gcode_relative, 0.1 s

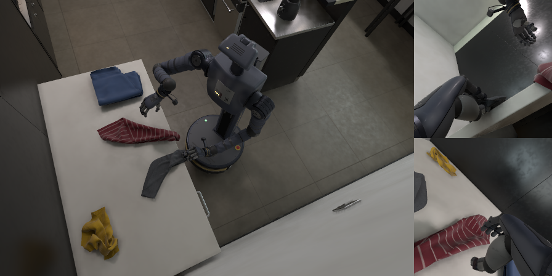R 452 -258 963, 16 -7 -99, 96 -24 17, 61, tips 15 9 124, 21 85 126, 4 85 125, -13 86 122, -28 88 109. L 459 27 793, 90 -42 -12, -11 5 -99, 0, tips 17 -40 125, 22 -54 127, 7 -51 126, -13 -47 122, -28 -49 110. Base. Camera 875 380 2252, -38 -20 -90, -67 74 11

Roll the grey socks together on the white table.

T1 G91 G1 X0.0 Y0.0 Z0.0 A0.0 B0.0 C0.0 S60.6
T2 G91 G1 X0.1 Y0.0 Z1.7 A1.0 B1.0 C0.0 S0.0
